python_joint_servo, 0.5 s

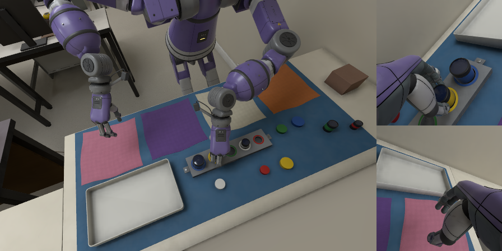R joints 59 124 -63 131 -133 34 -97, 328 -485 138, 0 1 -100, 84 -54 0, 50, tips 15 14 125, 24 79 126, 6 79 126, -10 40 66. L joints 99 -2 -89 75 39 -66 61, 544 -176 48, 0 0 -100, -91 41 0, 33, tips 15 -22 124, 23 -70 125, 7 -70 125, -11 -43 56. Torso joints 412. Base. Camera 773 -317 674, -52 13 -84, 37 93 -9
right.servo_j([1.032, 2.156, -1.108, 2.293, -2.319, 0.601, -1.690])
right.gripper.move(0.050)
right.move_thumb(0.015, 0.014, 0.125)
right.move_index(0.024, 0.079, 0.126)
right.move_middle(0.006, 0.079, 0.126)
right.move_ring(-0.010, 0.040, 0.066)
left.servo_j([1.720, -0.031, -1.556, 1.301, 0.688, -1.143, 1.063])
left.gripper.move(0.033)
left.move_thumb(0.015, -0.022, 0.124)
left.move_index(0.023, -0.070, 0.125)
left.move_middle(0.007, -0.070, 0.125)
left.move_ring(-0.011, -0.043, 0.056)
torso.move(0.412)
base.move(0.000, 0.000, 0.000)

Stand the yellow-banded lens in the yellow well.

right.servo_j([1.031, 2.157, -1.107, 2.293, -2.317, 0.600, -1.690])
right.move_ring(-0.010, 0.041, 0.066)
left.servo_j([1.720, -0.032, -1.556, 1.300, 0.688, -1.143, 1.062])
left.gripper.move(0.055)
left.move_thumb(0.015, -0.011, 0.124)
left.move_index(0.023, -0.082, 0.125)
left.move_middle(0.007, -0.083, 0.125)
left.move_ring(-0.010, -0.040, 0.062)
